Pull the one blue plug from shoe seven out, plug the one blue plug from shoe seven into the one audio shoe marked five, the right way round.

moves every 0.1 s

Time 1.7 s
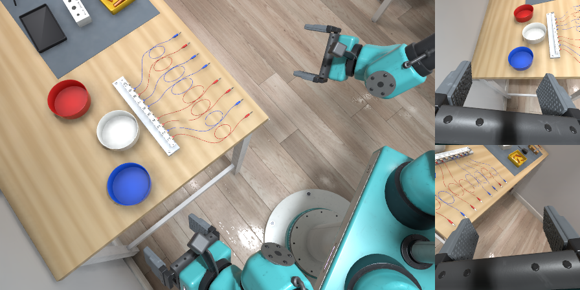C574 R549667355419538544515440579094 L476655249428542556570543558094

R500500500500500500460
R493502500499498500460
R482506500496496499460
R468510500494494498460
R457513500492491498460
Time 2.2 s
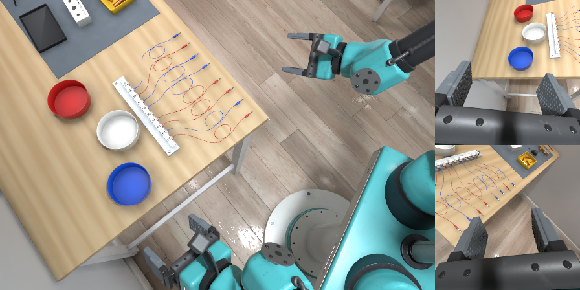C574 R541669355417541538510444582065 L476655249428542556570543558094

R451516500492490498460
R452516501493491498460
R452517501493491497467
R451518501493491496500
R452518500494491495500
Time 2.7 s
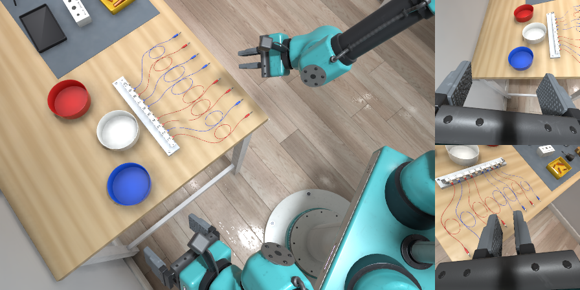C574 R511680355415550514490458590015 L476655249428542556570543558094

R451519500495491494500
R453519500496492492500
R454520501496492490500
R455521501497492488500
R455523501498492486500
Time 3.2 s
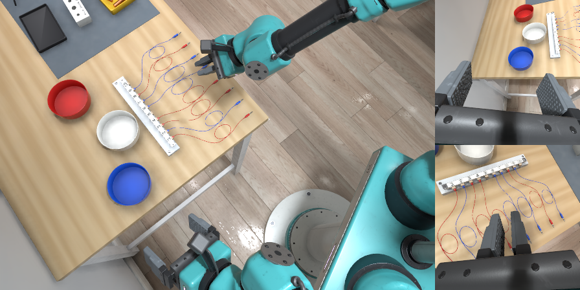C574 R485692355425567497469469590014 L476655249428542556570543558094

R458522500499492485500
R461523502500493484500
R463523502501494484500
R466523502501495484500
R467523501501495483500
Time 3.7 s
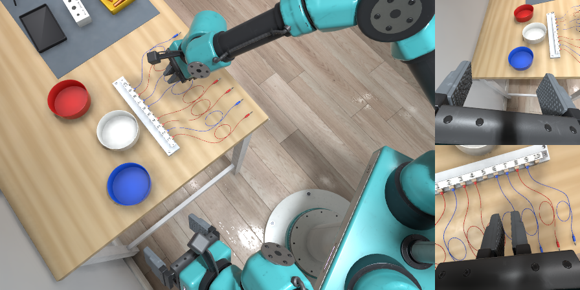C574 R465704356450586490450481585014 L476655249428542556570543558094

R468524501501495483500
R469524501500495485500
R471526501499495487500
R473525501499495488500
R478521501499496491500
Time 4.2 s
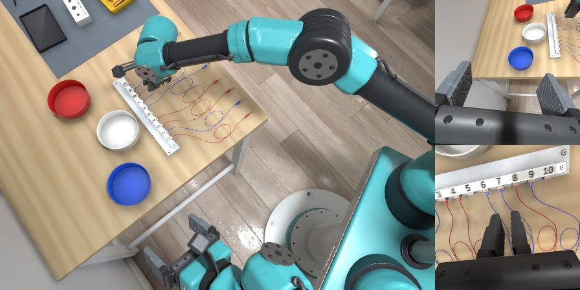C574 R450717357474595486440496580014 L476655249428542556570543558094

R484516501499497494500
R492508501499499497500
R497503500
hold
hold
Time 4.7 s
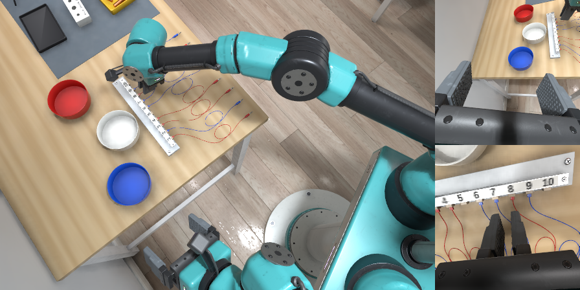C574 R446721357480597484438500579014 L476655249428542556570543558094

R501509494
R501518488
R500519489
R499515494
R500510497
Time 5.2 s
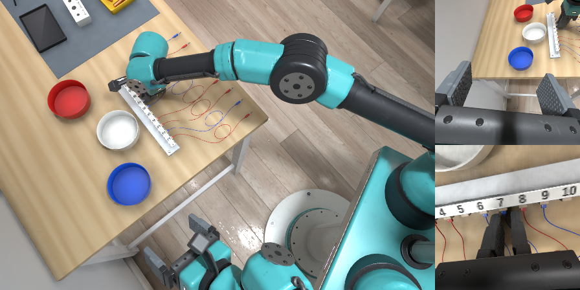C574 R446729353480597484438500579014 L476655249428542556570543558094

R500506499
hold
hold
hold
R500500500500500500486
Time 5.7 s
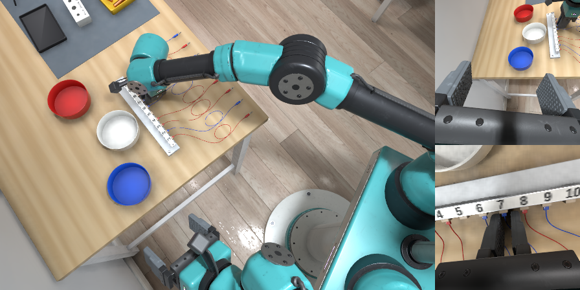C574 R446730353480597484438500579014 L476655249428542556570543558094

hold
hold
hold
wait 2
R502500502
R504500503
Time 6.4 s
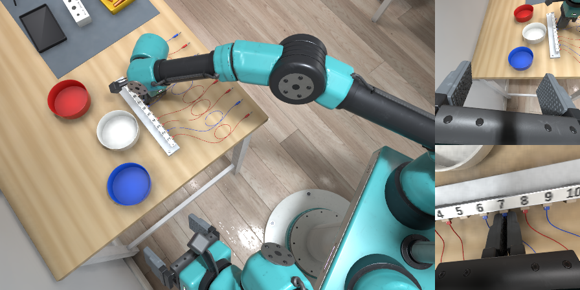C574 R446730353480597484438500578005 L476655249428542556570543558094

R506500505
R507500505
R504500503
hold
hold
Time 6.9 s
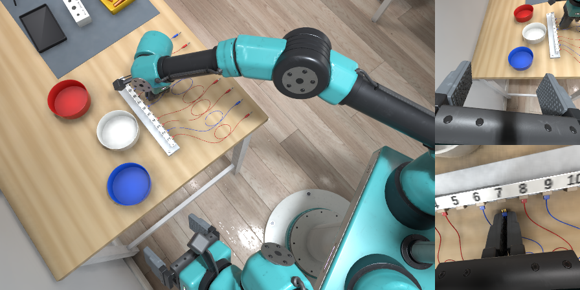C574 R449730354480597484438500579005 L476655249428542556570543558094

hold
R501499500
R503495498
R506491495
R511492489
R514496484
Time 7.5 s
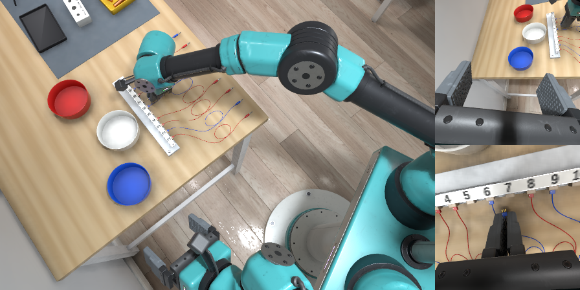C574 R452727352480597484438500579005 L476655249428542556570543558094

R513502482
R511507483
R506508488
R502505493
hold
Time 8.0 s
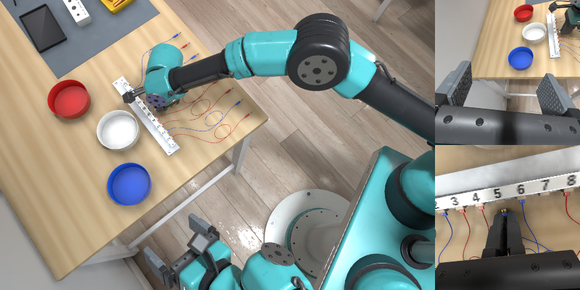C574 R456730345480597484438500579005 L476655249428542556570543558094

hold
hold
R499501500
R498501499
R497500498
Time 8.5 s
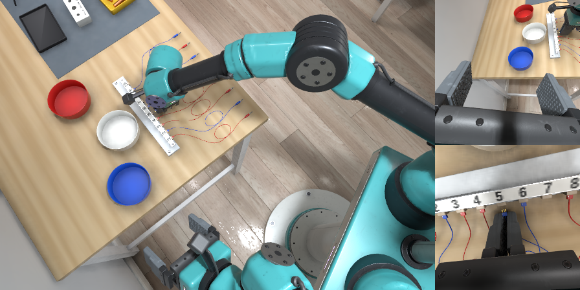C574 R456730344480597484438500579005 L476655249428542556570543558094

R497499497
R497500497
R496500497
R495500497
R495500497
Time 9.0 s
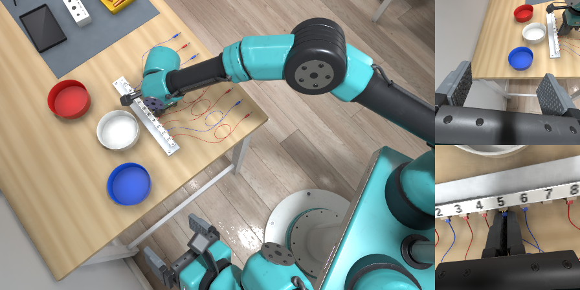C574 R455730343480597484438501578005 L476655250428542556570543558094

R495500497
hold
R498500499
R499500500
hold
R499500500
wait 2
R499500500500500500510
R499500500500500500509
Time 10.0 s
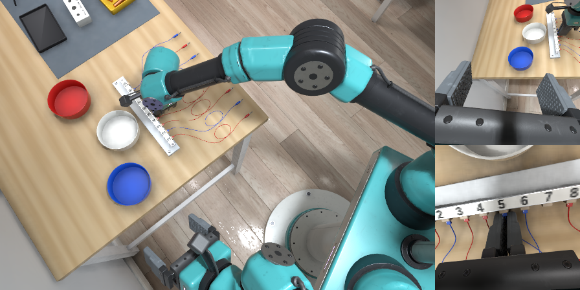C574 R454730343480597484438501578008 L476655249428542556570543558094

hold
hold
R501497500
R502490501
R503483501499500503500
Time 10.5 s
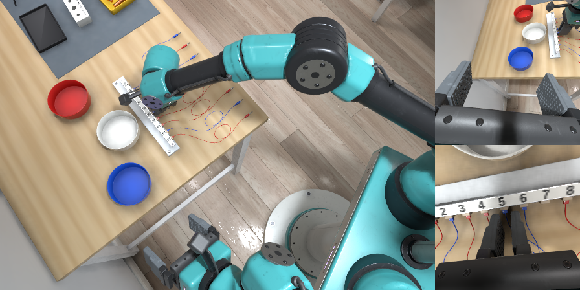C574 R454728343480597484438500578014 L476655249428542556570543558094

R504479501497500507500
R506477501495500511540
R509475500493500513540
R511475500492500513540
R513477501492500513536
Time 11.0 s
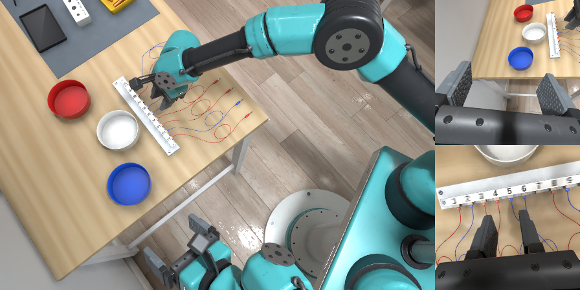C574 R459714343459587473439496579038 L476655249428542556570542558094

R515479501492500513500
R515481500493500513500
R516483500493500513500
R517485500492500513500
R516489500493500512500
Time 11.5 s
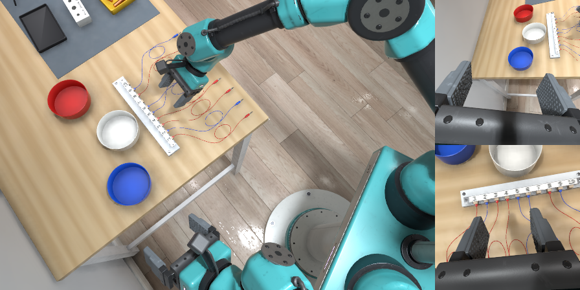C574 R468705343439570463441491580060 L476655249428542556570542558094

R512495501495500509500
R507498501496500506500
R503499500
hold
hold
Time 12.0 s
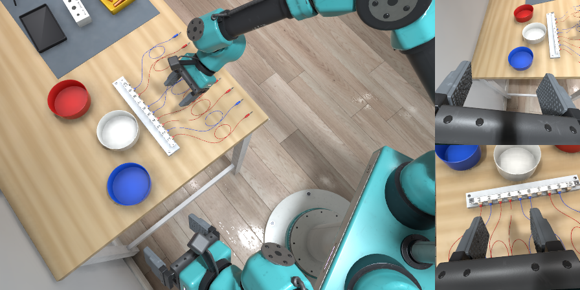C574 R471704343434564460442490581060 L476655249428542556570543558094

hold
hold
hold
hold
hold
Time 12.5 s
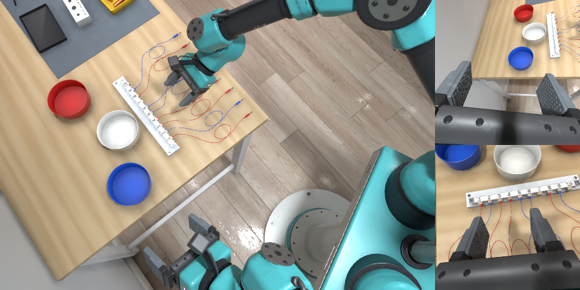C574 R471704343434564460442490581060 L476655249428542556570543558094

hold
hold
hold
hold
hold
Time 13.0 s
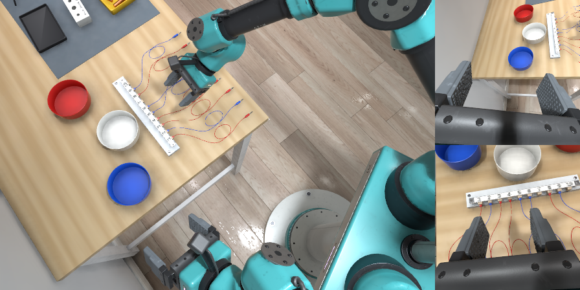C574 R471704343434564460442490581060 L476655249428542556570543558094

done
